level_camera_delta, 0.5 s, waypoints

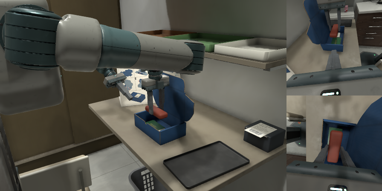R 43 467 1025, 0 100 0, 86 0 51, 49. L -95 455 1183, 60 57 -56, -69 0 -73, 0. Base. Camera 581, -2 35 94, 100 5 0

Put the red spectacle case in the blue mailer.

R498533499500500500495 L500500499 B500500500
